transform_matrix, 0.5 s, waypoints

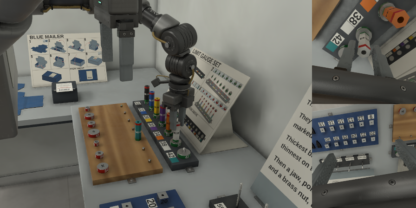R 312 -154 386, 0 0 -100, 0 100 0, 110. L 588 97 82, 1 0 -100, 91 42 0, 32. Base. Camera 172 -652 540, 37 83 -41, 92 -40 3
right matrix: -1.000 0.000 -0.001 0.312 0.000 1.000 0.000 -0.154 0.001 0.000 -1.000 0.386; gripper: 0.110
left matrix: -0.421 0.907 0.006 0.588 0.907 0.421 -0.001 0.097 -0.004 0.005 -1.000 0.082; gripper: 0.032
base: 0.000 0.000 0.000

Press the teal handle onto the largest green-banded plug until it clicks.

right matrix: -1.000 0.000 0.000 0.311 0.000 1.000 0.000 -0.154 0.000 0.000 -1.000 0.386
left matrix: -0.617 0.787 -0.005 0.539 0.787 0.617 0.000 0.132 0.003 -0.004 -1.000 0.131; gripper: 0.035
base: 0.001 0.000 0.000
